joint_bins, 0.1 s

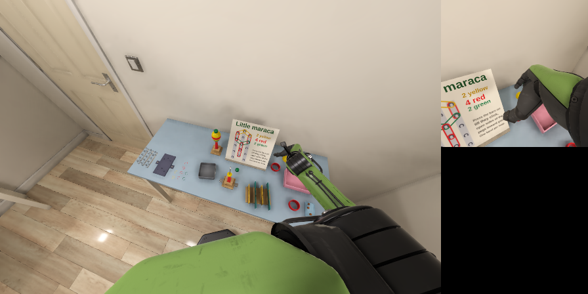R joints -16 43 115 -65 109, 453 -400 239, 53 17 -83, 31 -95 0, 43, tips 15 7 125, 15 87 126, 6 43 74, -10 40 66. Torso joints 888. Base. Head -12 55. Camera 121 -15 853, 56 -12 -82, -21 -98 0

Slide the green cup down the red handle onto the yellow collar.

128 128 127 129 128 115 128 128 128 128 128 128 128 128 128 128 128 128 120 128 128 128 128 128
